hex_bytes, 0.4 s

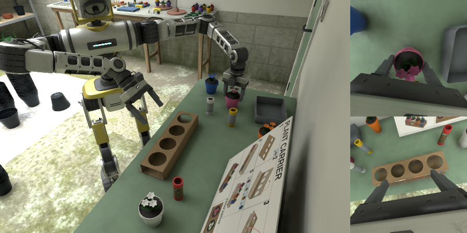R -104 504 673, 58 77 -28, -44 0 -90, 110. L 261 600 911, 0 100 0, 79 0 -61, 72. Base. Camera 664, -2 62 79, 100 3 0

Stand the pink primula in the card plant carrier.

8008008008008008000007FD7FC5CA8008008005E1800800800
